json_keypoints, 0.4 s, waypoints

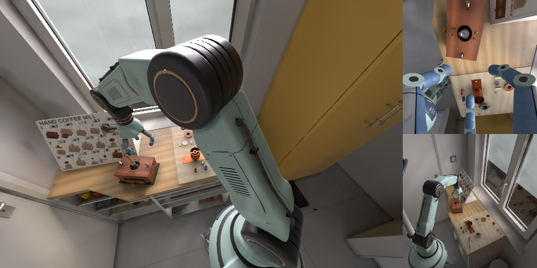R 478 239 249, 1 -1 -100, 60 -80 1, 73, tips 0 -44 146, 39 22 146, -38 23 147. Base. Camera 36 172 733, 57 -31 -76, -48 -88 0
{"arm": {"points": [477.4, 240.8, 368.6, 449.9, 276.6, 248.0, 506.2, 202.4, 249.1], "thumb": [0.0, -44.5, 146.4], "index": [38.6, 22.5, 146.4], "middle": [-38.4, 22.6, 146.6]}, "base": [0.0, 0.0, 0.000]}

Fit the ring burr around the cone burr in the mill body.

{"arm": {"points": [445.3, 108.3, 323.6, 414.5, 135.8, 201.7, 484.3, 74.5, 205.7], "thumb": [0.0, -44.6, 146.4], "index": [38.6, 22.6, 146.4], "middle": [-38.5, 22.7, 146.5]}}
